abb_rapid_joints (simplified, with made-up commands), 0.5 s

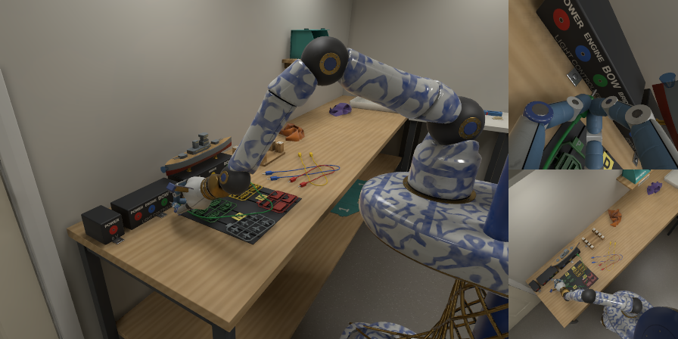R joints -37 61 -1 90 58 -39 32, 680 289 56, 86 -3 -51, 23 -87 43, 2, tips 0 -11 146, 2 2 144, -11 8 146. Torso joints 578. Base. Camera 51 842 514, 50 -76 -41, -84 -55 0
MoveAbsJ [-36.6,60.8,-0.6,89.9,57.6,-38.5,31.6], v10, fine, tool0;
g_MoveTo 2.2;
Set_thumb [0.0,-11.0,146.2];
Set_index [2.5,2.1,144.0];
Set_middle [-10.6,7.5,146.0];
Set_torso [577.6];
Set_base [0.0,0.0,0.0];

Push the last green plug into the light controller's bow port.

MoveAbsJ [-34.2,60.8,3.4,92.4,41.8,-33.1,35.7], v150, fine, tool0;
g_MoveTo 0.0;
Set_thumb [0.0,-6.0,144.2];
Set_index [-0.5,-0.9,142.0];
Set_middle [-3.4,2.7,142.0];
Set_base [0.2,0.0,0.0];
